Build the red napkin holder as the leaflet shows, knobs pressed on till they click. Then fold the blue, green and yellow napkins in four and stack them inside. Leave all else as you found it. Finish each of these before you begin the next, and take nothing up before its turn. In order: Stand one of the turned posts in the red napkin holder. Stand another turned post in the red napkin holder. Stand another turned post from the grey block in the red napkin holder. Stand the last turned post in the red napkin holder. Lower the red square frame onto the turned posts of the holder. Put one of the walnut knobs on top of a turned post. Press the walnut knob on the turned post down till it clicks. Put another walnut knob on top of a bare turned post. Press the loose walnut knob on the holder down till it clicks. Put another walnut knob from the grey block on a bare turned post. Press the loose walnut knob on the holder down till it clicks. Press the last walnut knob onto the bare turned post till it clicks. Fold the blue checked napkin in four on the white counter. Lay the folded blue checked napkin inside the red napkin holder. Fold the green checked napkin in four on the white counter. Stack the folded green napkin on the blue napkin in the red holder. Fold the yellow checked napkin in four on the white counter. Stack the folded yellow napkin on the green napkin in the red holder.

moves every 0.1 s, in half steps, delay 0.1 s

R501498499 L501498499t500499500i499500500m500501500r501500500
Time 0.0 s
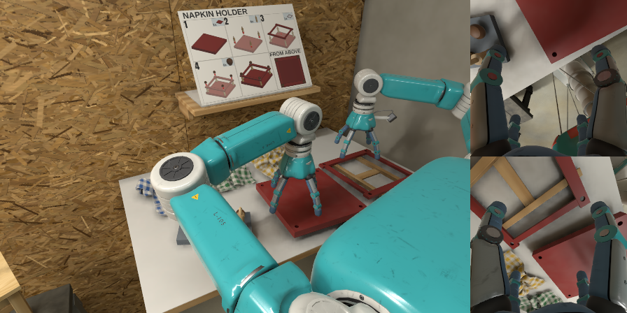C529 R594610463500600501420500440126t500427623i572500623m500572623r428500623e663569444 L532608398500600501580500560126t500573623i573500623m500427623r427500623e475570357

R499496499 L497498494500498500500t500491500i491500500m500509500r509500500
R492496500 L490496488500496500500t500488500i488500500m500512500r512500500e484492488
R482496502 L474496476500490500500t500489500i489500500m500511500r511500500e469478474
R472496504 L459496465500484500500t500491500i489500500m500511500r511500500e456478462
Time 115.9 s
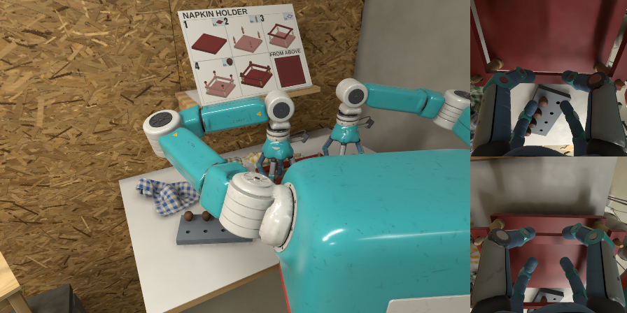C529 R579611448500600500459500409051t500468623i532500623m500532623r468500623e649571440 L525611427500600500594500465049t500531623i532500623m500468623r468500623e454571417

R538480521500510500500e539466490 L481488491500476500500
R546488526500514500500e545480490 L477496490501470501500
R551492528500514500500 L476502491501468501500
R554494530500514500500 L474502493500468500500
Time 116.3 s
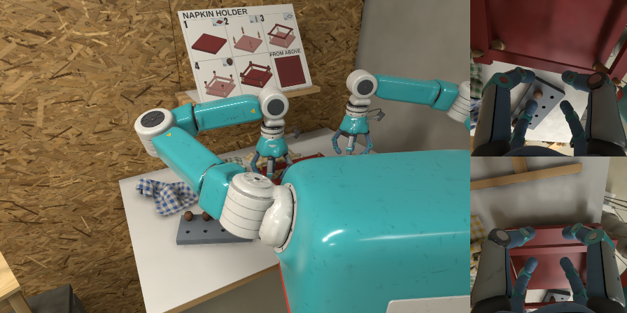C529 R588608454500600499451499413051t500468623i532500623m500532623r468500623e658567438 L520610425500600500599500485049t500531623i532500623m500468623r468500623e450569413

R554494530500514500500 L473504491500468500500
R552494529501514499500 L474504490500466500500
R552492529503514500500 L474502490500466500500
R552492529500514500500 L474502490500468500500
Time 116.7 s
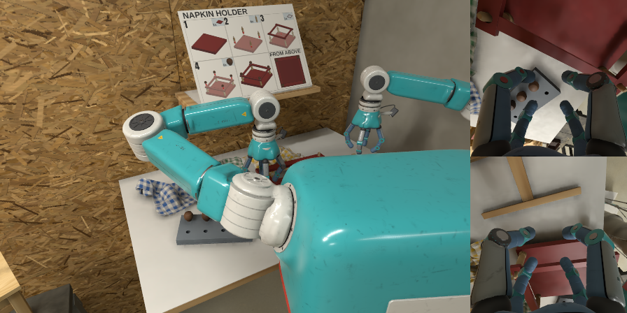C529 R600607461500600500442500418051t500468623i532500623m500532623r468500623e666567436 L514611424500600500599500511049t500531623i532500623m500468623r468500623e444568407

R552494529500516500500 L474502490500468500500
R552494529501514499500 L474504490500468500500
R552494529501514499500 L474502490500466500500
R552494529500514500500 L476502491501466501500
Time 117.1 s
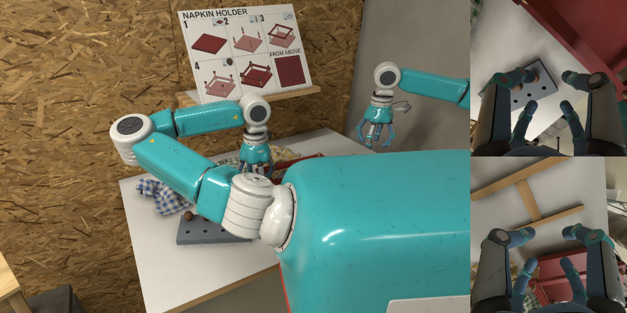C529 R610606467500600500435500424051t500468623i532500623m500532623r468500623e672568433 L509612422500600500595500532049t500531623i532500623m500468623r468500623e441568402

R552494529500514500500e526494486 L476504491500468503500
R552492532500514500500 L473504491499468501500
R551492530503514500500 L473502491500468500500
R551494528503514500500 L474504490500468500500
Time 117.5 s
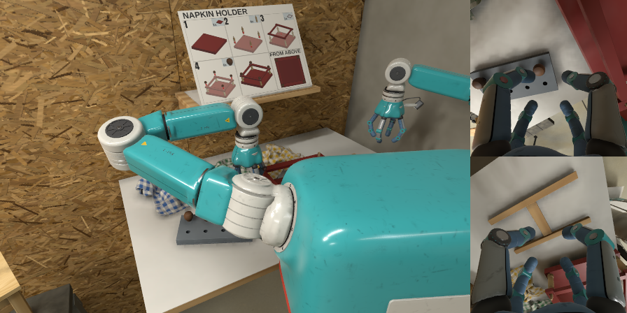C529 R621606473500600500427500432051t500468623i532500623m500532623r468500623e677567431 L503614421500600500584500554049t500531623i532500623m500468623r468500623e437567396

R545492525500514500500 L478510491500472500500
R536494520500510500500 L483516492500476500500
R525496515500506500500 L487528493500484500500
R517496508500504500500 L493536496500490500500e494508492
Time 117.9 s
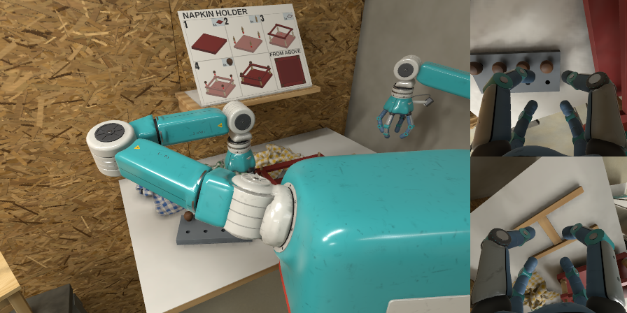C529 R631605479500600500421500438051t500468623i532500623m500532623r468500623e681567429 L499617419500600500571500570049t500531623i532500623m500468623r468500623e433566390

L497540497e499508499
L499536499e500512503
R499498499501500499500 L500526497e500512503
L501514499e500508503
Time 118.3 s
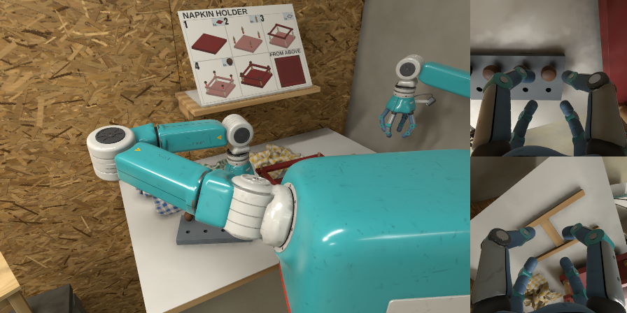C529 R632605480500600500420500440051t500468623i532500623m500532623r468500623e681567429 L498626419500600500569500572049t500531623i532500623m500468623r468500623e433569389

L501506499e500506503
Le499506501
hold
hold
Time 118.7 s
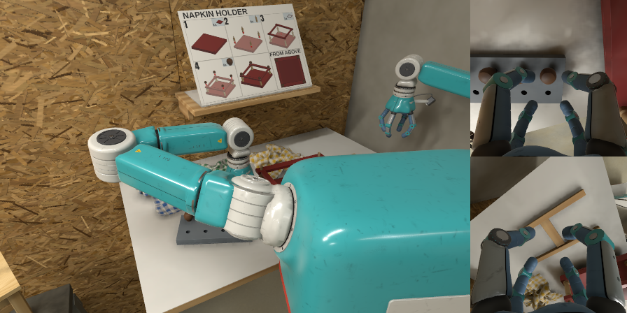C529 R632605480501600501420501440051t500468623i532500623m500532623r468500623e681567429 L498627419500600500569500572049t500531623i532500623m500468623r468500623e433570389

L499502499
L499506499
L499512499
L501518499
